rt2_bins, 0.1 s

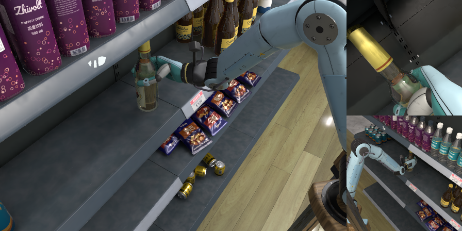R 704 -484 146, 95 16 -28, 17 -98 2, 42, tips 15 19 123, 20 76 124, 4 76 125, -13 83 121, -28 89 109. Camera 734 286 724, -12 -71 -69, -99 17 0

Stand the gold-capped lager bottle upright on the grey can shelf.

0 141 141 128 129 128 135 183 128 128 128 128 128 128 128 128 128 128 128 128 128 128 128
